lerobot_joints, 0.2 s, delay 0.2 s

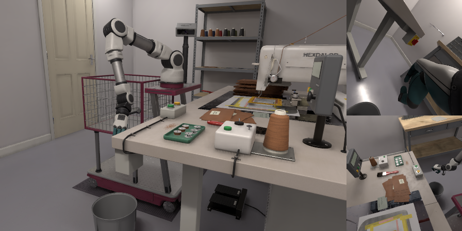R joints 118 65 21 118 -23 -38 -36, 264 -663 646, -4 -21 -98, 51 -84 16, 5, tips 18 32 107, 18 62 108, 6 43 74, -10 40 67. Camera 924 -1518 1045, -40 89 -24, 91 42 3
{"j1.pos": 118.5, "j2.pos": 65.1, "j3.pos": 21.4, "j4.pos": 117.9, "j5.pos": -22.5, "j6.pos": -38.0, "j7.pos": -36.3, "grip.pos": 5, "thumb_x.pos": 17.9, "thumb_y.pos": 32.3, "thumb_z.pos": 106.7, "index_x.pos": 17.9, "index_y.pos": 61.5, "index_z.pos": 107.7, "middle_x.pos": 6.2, "middle_y.pos": 43.5, "middle_z.pos": 74.4, "ring_x.pos": -9.9, "ring_y.pos": 40.3, "ring_z.pos": 66.5}

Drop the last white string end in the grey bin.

{"j1.pos": 123.9, "j2.pos": 53.3, "j3.pos": 29.4, "j4.pos": 121.9, "j5.pos": -36.2, "j6.pos": -26.3, "j7.pos": -33.5, "grip.pos": 5, "thumb_x.pos": 18.1, "thumb_y.pos": 32.2, "thumb_z.pos": 106.3, "index_x.pos": 18.4, "index_y.pos": 61.2, "index_z.pos": 107.9, "middle_x.pos": 6.2, "middle_y.pos": 43.5, "middle_z.pos": 74.5, "ring_x.pos": -9.9, "ring_y.pos": 40.3, "ring_z.pos": 66.6}
